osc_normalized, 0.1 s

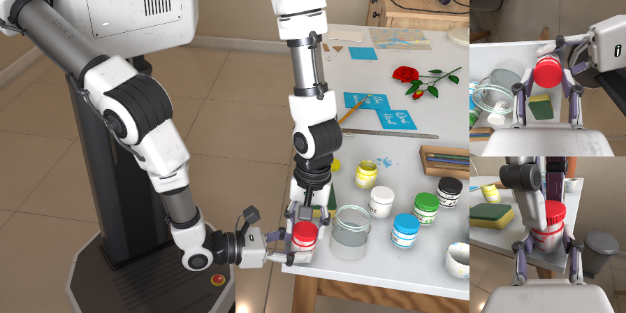R 564 123 21, 42 90 -12, 91 -42 0, 47. L 566 127 70, 0 0 -100, -76 -64 0, 48. Camera 1065 -378 748, -67 45 -58, 56 83 0

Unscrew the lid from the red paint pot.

[0.000, 0.000, 0.000, 0.000, 0.000, 0.000, 0.20, 0.001, 0.035, 0.109, 0.000, -0.001, -0.013, 0.20]
